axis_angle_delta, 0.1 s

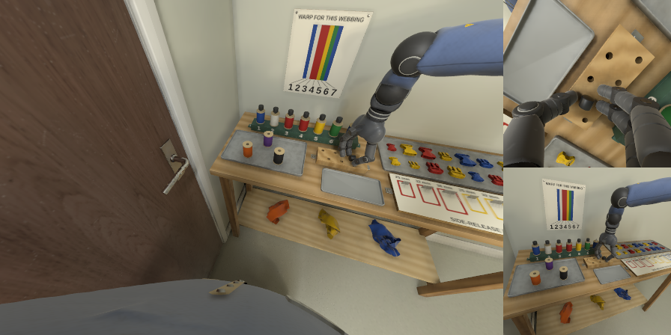R 700 -224 48, -1 1 -100, 84 54 0, 32, tips 0 -28 176, 15 27 178, -15 27 178. Base. Camera 131 17 541, 63 19 -76, 28 -96 0

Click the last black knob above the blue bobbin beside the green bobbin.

position: 0.0 -0.1 0.0; rotation: -0.64 0.02 -0.77 0.2; gripper: 2.7; thumb: 0.0 0.4 0.0; index: 0.0 -0.2 0.0; middle: 0.0 -0.3 0.0
base: 0.0 0.0 0.0
